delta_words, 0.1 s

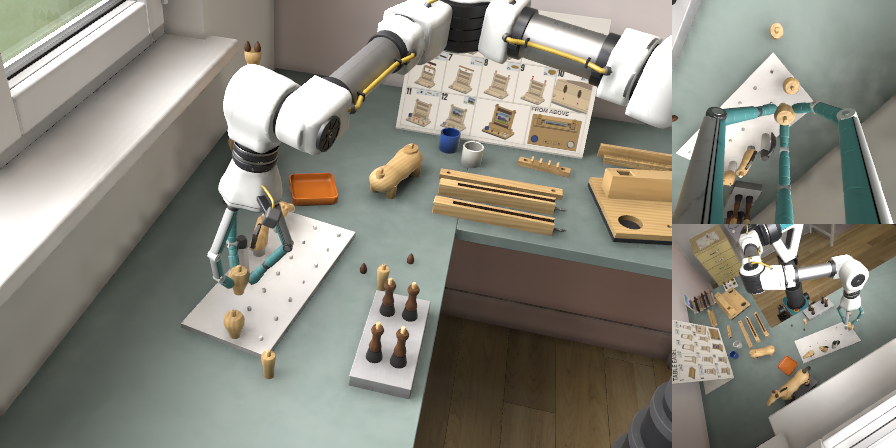R -111 695 790, -13 99 0, -99 -13 11, 24, tips 0 -18 198, 17 10 198, -16 10 198. Base. Camera 1535, 3 60 80, 100 -5 0

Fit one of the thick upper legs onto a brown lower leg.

R right 64 up 16 near 25 tipright 1 close 14t500520493i472483488m528484488 B500500500
